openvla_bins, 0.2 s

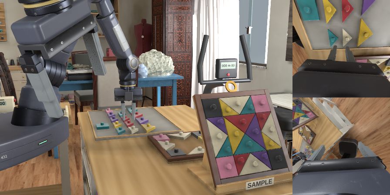R -104 -17 469, 19 84 51, -41 54 -73, 110. L -72 81 1265, 1 98 19, 99 -4 12, 28. Base. Camera 1197, -1 -98 -19

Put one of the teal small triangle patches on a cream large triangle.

128 128 128 128 128 128 255 108 135 136 128 128 128 65 128 128 128
